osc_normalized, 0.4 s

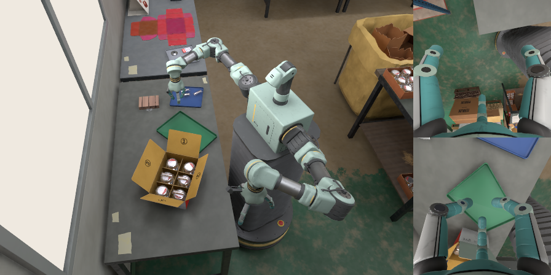R 328 -540 1028, 0 0 -100, -72 69 0, 41, tips 0 -28 146, 25 14 147, -25 15 146. L 383 343 1241, 0 0 -100, 0 -100 0, 142, tips 0 82 147, 71 -41 147, -71 -41 147. Base. Camera 773 745 2345, -28 -56 -78, -89 45 -1

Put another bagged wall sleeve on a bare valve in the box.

[-0.289, -0.470, -0.076, 0.009, 0.002, -0.454, 0.42, 0.000, 0.000, 0.000, 0.000, 0.000, 0.000, 0.000, 0.000, 0.000, 0.000, 0.000, 0.000, 0.000, 0.000, 0.000, -1.00, 0.000, 0.000, 0.000, 0.000, 0.000, 0.000, 0.000, 0.000, 0.000, 0.000, 0.000, 0.000]
